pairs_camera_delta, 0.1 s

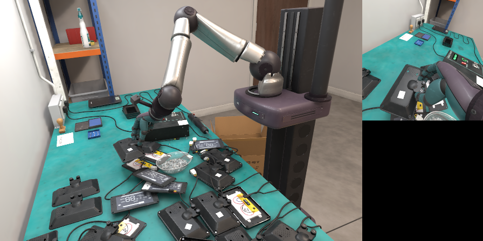R -166 73 919, -32 92 22, -44 -35 83, 30, tips 14 20 124, 24 64 125, 6 65 125, -10 42 56, -22 42 51. Camera 554, -7 -91 -41

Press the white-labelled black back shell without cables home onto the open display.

position x=+67 y=+6 z=-22 rotation rx=+0.0 ry=+0.7 rz=+0.2 grip=-15 thumb thumb_x=+3 thumb_y=+23 thumb_z=-5 index index_x=-2 index_y=-10 index_z=-3 middle middle_x=-1 middle_y=-10 middle_z=-3 ring ring_x=+0 ring_y=+1 ring_z=+0 little little_x=+0 little_y=+0 little_z=+0
